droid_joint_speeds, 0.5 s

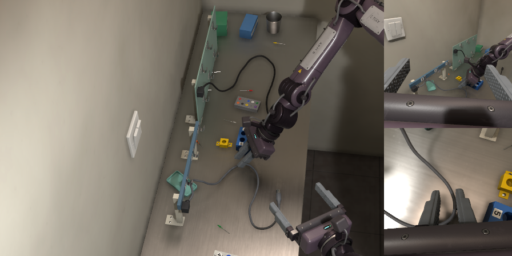R joints 59 70 -103 104 -9 -24 -92, 501 -286 862, 59 16 -79, 26 -97 0, 22. L joints -14 27 22 144 -64 7 -131, 387 84 1219, 47 -88 -7, -88 -46 -10, 110. Torso joints 828. Camera 531 819 2381, 6 -63 -77, -100 -1 -7

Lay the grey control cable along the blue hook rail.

[-0.03, 0.01, -0.02, -0.01, 0.05, 0.01, -0.02, 0.80, 0.00, 0.00, 0.00, 0.00, 0.00, 0.00, 0.00, 0.00, 0.000]
